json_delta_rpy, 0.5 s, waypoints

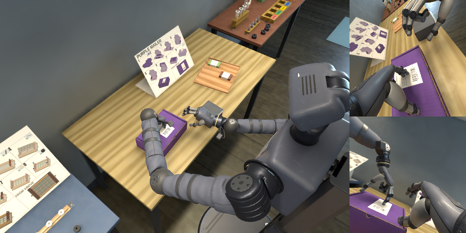R 538 -69 153, 71 39 -59, 61 7 79, 60, tips 15 9 125, 24 84 125, 6 84 125, -10 40 67, -21 40 60. L 611 71 106, -7 16 -98, -41 90 18, 90, tips 15 5 124, 24 -99 125, 6 -101 126, -10 -40 66, -21 -39 60. Base. Camera 39 546 1161, 44 -45 -78, -72 -69 0

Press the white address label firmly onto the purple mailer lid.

{"right": {"position": {"x": -0.4, "y": -9.9, "z": 4.1}, "rotation": {"roll": -0.1, "pitch": -0.6, "yaw": 0.1}, "thumb": {"thumb_x": 0.1, "thumb_y": 0.1, "thumb_z": 0.1}, "index": {"index_x": 0.0, "index_y": 0.1, "index_z": 0.0}, "middle": {"middle_x": -0.1, "middle_y": -0.1, "middle_z": -0.1}, "ring": {"ring_x": 0.0, "ring_y": -0.1, "ring_z": 0.0}, "little": {"little_x": -0.3, "little_y": 0.2, "little_z": -0.5}}, "left": {"position": {"x": -4.9, "y": 0.1, "z": -7.6}, "rotation": {"roll": -0.2, "pitch": 0.4, "yaw": -0.1}, "thumb": {"thumb_x": 0.4, "thumb_y": 0.2, "thumb_z": 0.7}, "index": {"index_x": 0.2, "index_y": -0.7, "index_z": -0.3}, "middle": {"middle_x": 0.0, "middle_y": 1.5, "middle_z": 0.0}, "ring": {"ring_x": -0.1, "ring_y": -0.6, "ring_z": 0.2}, "little": {"little_x": 0.3, "little_y": -0.1, "little_z": -0.1}}, "base": {"forward": 0.2, "left": 0.0, "turn_left": 0.1}}
